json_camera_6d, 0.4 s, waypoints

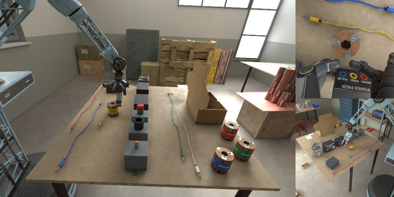R -192 33 972, -3 89 46, -11 -46 88, 24, tips 0 -25 158, 30 125 157, 0 23 160, -30 125 157. Base. Camera 1360, 4 -89 -46
{"arm": {"position": [-0.192, 0.033, 0.972], "rotation": [-0.993, 0.023, -0.112, -0.110, -0.457, 0.883], "gripper": 0.024, "thumb": [0.000, -0.025, 0.158], "index": [0.030, 0.125, 0.157], "middle": [0.000, 0.023, 0.160], "ring": [-0.030, 0.125, 0.157]}, "base": [0.000, 0.000, 0.000]}

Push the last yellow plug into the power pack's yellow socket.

{"arm": {"position": [-0.219, -0.002, 0.913], "rotation": [-0.941, -0.181, 0.284, 0.335, -0.421, 0.843], "gripper": 0.024, "thumb": [0.000, -0.025, 0.157], "index": [0.030, 0.124, 0.157], "middle": [0.000, 0.023, 0.160], "ring": [-0.030, 0.125, 0.157]}, "base": [0.000, 0.000, -0.001]}
